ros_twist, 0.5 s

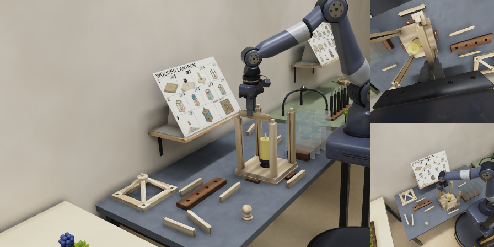R 397 325 1011, 5 0 -100, 0 100 0, 13. Base. Camera -384 1561 1462, 65 -70 -31, -75 -65 -9

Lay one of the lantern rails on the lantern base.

twist: {linear: {x: -0.006, y: 0.000, z: -0.019}, angular: {x: 0.00, y: 0.00, z: 0.00}}
gripper: {position: 0.000}
cmd_vel: {linear: {x: 0.000, y: 0.000}, angular: {z: 0.000}}
